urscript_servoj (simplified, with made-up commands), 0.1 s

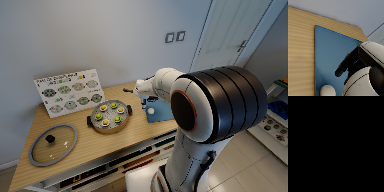R joints -2 1 131 -60 32 73, 556 -48 116, -1 0 -100, 80 -59 -1, 47, tips 21 19 177, 21 114 178, 9 62 105, -14 57 94, -30 56 85. Torso joints 528. Base. Camera 19 133 748, 69 -20 -70, -29 -96 0
servoj([-0.0331, 0.0154, 2.2828, -1.0533, 0.5665, 1.2694])
rq_move(166)
set_thumb([0.021, 0.019, 0.177])
set_index([0.021, 0.114, 0.178])
set_middle([0.009, 0.062, 0.105])
set_ring([-0.014, 0.057, 0.094])
set_little([-0.030, 0.056, 0.085])
set_torso([0.528])
set_base([0.000, 0.000, 0.0000])

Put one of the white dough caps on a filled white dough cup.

servoj([0.0622, 0.0773, 2.2996, -1.1576, 0.4167, 1.3445])
rq_move(165)
set_thumb([0.021, 0.018, 0.177])
set_index([0.021, 0.115, 0.178])
set_base([0.000, 0.000, -0.0001])
